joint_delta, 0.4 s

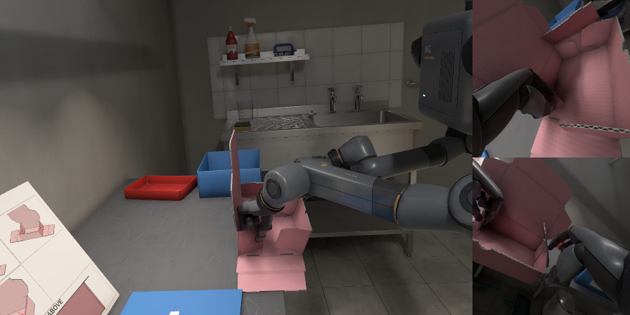R joints -30 12 -30 118 -52 -29 59, 455 -143 86, 53 4 -85, 85 -5 53, 38, tips 17 9 124, 27 83 126, 6 44 75, -13 40 67. L joints 19 36 -41 103 42 -46 -4, 553 69 40, 10 -12 -99, -65 74 -16, 0, tips 17 -45 121, 24 -56 125, 6 -45 63, -14 -43 57. Torso joints 770. Base. Camera 474 932 469, 13 -96 -25, -99 -11 -7

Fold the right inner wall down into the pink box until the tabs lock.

R586521486476602409450479t501519499i499484498m500500497r500500497 L504492490477509504491500t503480491i498527486m500500500r500500500 T499 B500500500
